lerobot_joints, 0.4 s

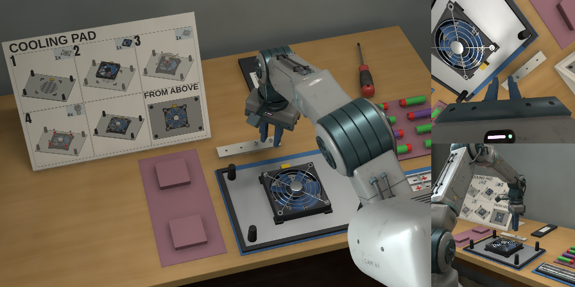R joints -44 46 -23 78 19 60 40, 587 303 73, 0 -1 -100, 37 93 -1, 20. Torso joints 453. Base. Camera -353 355 1181, 64 5 -77, 7 -100 -1
{"j1.pos": -43.8, "j2.pos": 46.0, "j3.pos": -23.0, "j4.pos": 77.8, "j5.pos": 18.5, "j6.pos": 60.1, "j7.pos": 39.7, "grip.pos": 19, "t1.pos": 452.8, "forward.pos": 0.0, "left.pos": 0.0, "turn_left.pos": 0.0}

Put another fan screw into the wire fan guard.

{"j1.pos": -38.4, "j2.pos": 53.1, "j3.pos": -14.2, "j4.pos": 66.2, "j5.pos": 12.2, "j6.pos": 62.1, "j7.pos": 3.8, "grip.pos": 18, "t1.pos": 453.0, "forward.pos": 0.0, "left.pos": 0.0, "turn_left.pos": 0.0}
